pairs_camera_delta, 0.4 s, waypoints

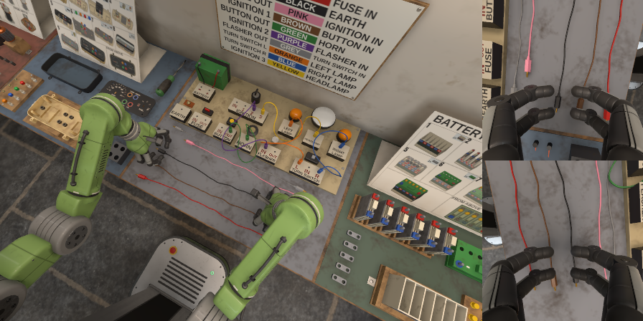R 81 151 720, -15 16 98, 55 -81 22, 22, tips 18 -19 131, 18 19 131, -18 19 131, -18 -19 131. L -270 -30 787, 25 34 91, -36 90 -24, 22, tips 18 19 131, 18 -19 130, -18 -19 130, -18 19 130. Base. Camera 790, -1 -34 -94

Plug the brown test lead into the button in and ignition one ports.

R: position x=+27 y=+54 z=+23 rotation rx=-11.5 ry=+6.5 rz=-8.7 thumb thumb_x=+0 thumb_y=-1 thumb_z=+0 index index_x=+0 index_y=+0 index_z=+0 middle middle_x=+0 middle_y=+0 middle_z=+0 ring ring_x=+0 ring_y=-1 ring_z=+0 | L: position x=-21 y=+46 z=+27 rotation rx=+1.2 ry=-10.8 rz=+10.4 grip=+1 thumb thumb_x=+0 thumb_y=+0 thumb_z=+0 index index_x=+0 index_y=+0 index_z=+0 middle middle_x=+0 middle_y=+0 middle_z=+0 ring ring_x=+0 ring_y=+0 ring_z=+0 | base forward=+0 left=+0 turn_left=+0.0
